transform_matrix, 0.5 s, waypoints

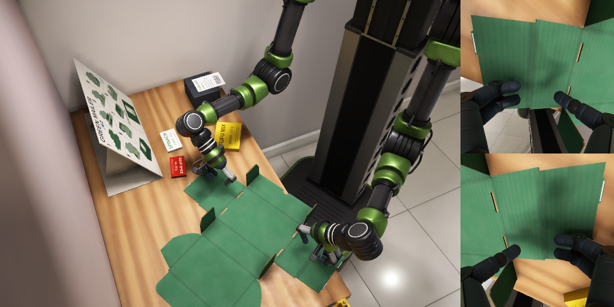R 511 -180 29, -1 20 -98, 1 -98 -20, 46, tips 0 -32 129, 12 31 130, -12 31 131. L 513 193 28, 0 -19 -98, 1 -98 19, 47, tips 0 32 129, 12 -31 131, -12 -31 131. Base. Camera 1060 364 1158, -46 -41 -79, -66 75 -1
right matrix: 1.000 0.013 -0.007 0.511 0.014 -0.980 0.199 -0.180 -0.004 -0.199 -0.980 0.029; gripper: 0.046; thumb: 0.000 -0.032 0.129; index: 0.012 0.031 0.130; middle: -0.012 0.031 0.131
left matrix: 1.000 0.010 -0.001 0.513 0.009 -0.981 -0.193 0.193 -0.003 0.193 -0.981 0.028; gripper: 0.047; thumb: 0.000 0.032 0.129; index: 0.012 -0.031 0.131; middle: -0.012 -0.031 0.131
base: 0.000 0.000 0.000

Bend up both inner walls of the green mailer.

right matrix: 1.000 0.014 -0.006 0.526 0.015 -0.981 0.194 -0.248 -0.003 -0.194 -0.981 0.023; gripper: 0.047; index: 0.012 0.032 0.130; middle: -0.012 0.032 0.130
left matrix: 1.000 0.010 -0.001 0.531 0.009 -0.982 -0.188 0.262 -0.003 0.188 -0.982 0.023; thumb: 0.000 0.033 0.129; index: 0.012 -0.031 0.130
